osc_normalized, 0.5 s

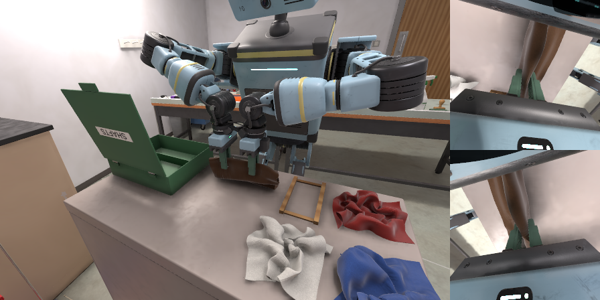R 410 -79 67, -4 1 -100, 100 1 -4, 15. L 408 22 67, 1 0 -100, -100 0 -1, 15. Base. Camera 946 226 420, -78 -44 -44, -47 88 -5

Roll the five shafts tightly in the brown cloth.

[-0.012, -0.004, -0.133, 0.000, 0.000, 0.000, 0.84, -0.011, -0.005, -0.129, 0.000, 0.000, 0.000, 0.85, 0.000, 0.000, 0.000]
